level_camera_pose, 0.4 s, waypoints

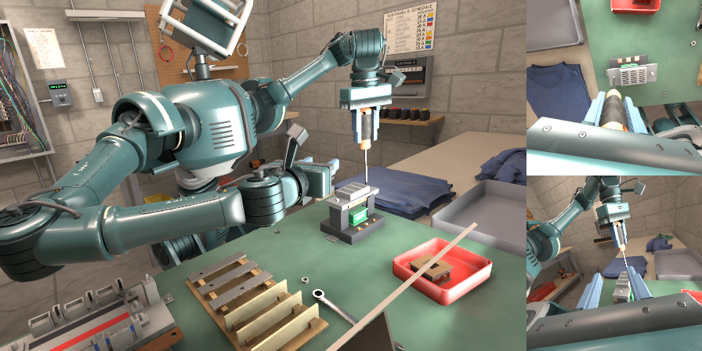R 96 180 556, 55 5 83, 83 0 -55, 44. L 235 171 713, 1 100 0, -96 1 -28, 33. Base. Camera 401, -3 33 94, 99 10 0
R524545389555505583583500445044 L559543428501600500404501472033 B500500500

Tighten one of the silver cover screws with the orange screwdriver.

L559544429500600500411500545000
